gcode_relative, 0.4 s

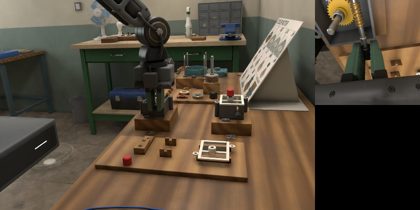R 430 282 79, 0 -2 -100, 100 1 0, 12. Base. Camera 621 -396 308, -25 92 -31, 97 25 -5

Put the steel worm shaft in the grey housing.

G91 G1 X0.2 Y-0.8 Z-10.1 A0.0 B0.0 C0.0 S0.0
